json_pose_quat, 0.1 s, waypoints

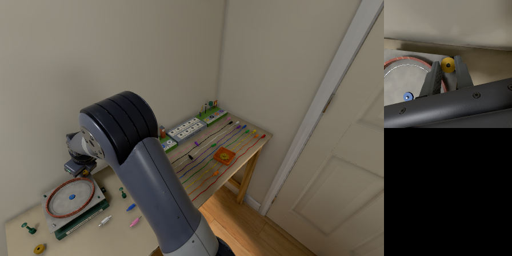R 616 135 869, 43 19 -88, 41 -91 1, 23. Base. Camera 5 97 1428, 59 -52 -62, -66 -75 0
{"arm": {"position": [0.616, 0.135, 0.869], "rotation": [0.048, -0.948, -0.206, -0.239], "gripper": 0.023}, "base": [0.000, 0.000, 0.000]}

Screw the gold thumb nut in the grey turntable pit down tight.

{"arm": {"position": [0.617, 0.136, 0.869], "rotation": [0.017, -0.968, -0.062, -0.244], "gripper": 0.014}}
